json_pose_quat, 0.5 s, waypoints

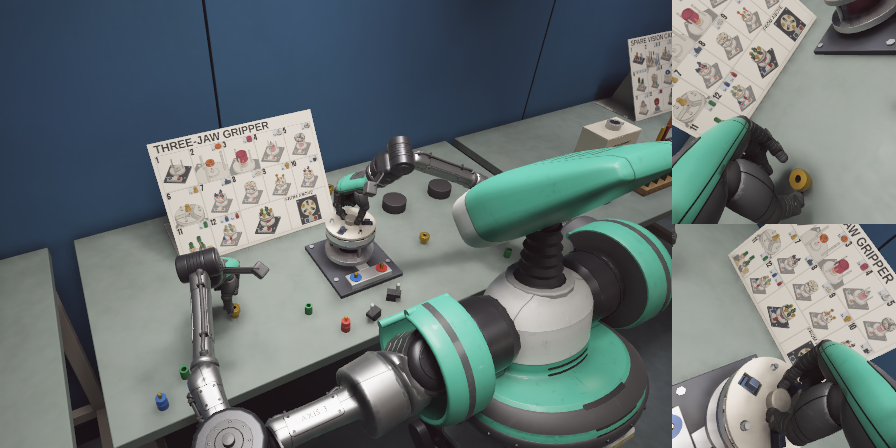R 535 80 130, 2 -4 -100, 84 54 0, 11, tips 17 29 124, 16 65 125, 6 45 63, -10 43 56, -22 42 51. L 483 394 54, -1 -1 -100, -87 49 0, 23, tips 15 -20 125, 15 -73 125, 6 -43 74, -10 -40 66, -22 -39 59. Base. Camera -258 560 840, 69 -38 -62, -47 -88 2
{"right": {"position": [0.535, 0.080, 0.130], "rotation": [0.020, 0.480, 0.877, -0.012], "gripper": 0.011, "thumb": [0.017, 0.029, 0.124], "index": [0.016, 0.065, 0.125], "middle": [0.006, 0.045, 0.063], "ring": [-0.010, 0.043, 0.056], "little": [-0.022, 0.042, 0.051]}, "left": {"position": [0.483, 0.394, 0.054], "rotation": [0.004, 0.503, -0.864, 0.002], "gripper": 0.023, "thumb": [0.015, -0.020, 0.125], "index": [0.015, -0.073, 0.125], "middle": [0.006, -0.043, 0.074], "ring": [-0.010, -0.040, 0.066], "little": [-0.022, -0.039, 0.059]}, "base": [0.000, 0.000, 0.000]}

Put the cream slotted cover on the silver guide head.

{"right": {"position": [0.534, 0.080, 0.128], "rotation": [0.021, 0.480, 0.877, -0.012], "gripper": 0.000, "thumb": [0.017, 0.034, 0.123], "index": [0.017, 0.058, 0.124], "ring": [-0.011, 0.043, 0.056], "little": [-0.021, 0.042, 0.051]}, "left": {"position": [0.483, 0.394, 0.045], "middle": [0.006, -0.043, 0.073], "little": [-0.022, -0.039, 0.060]}}
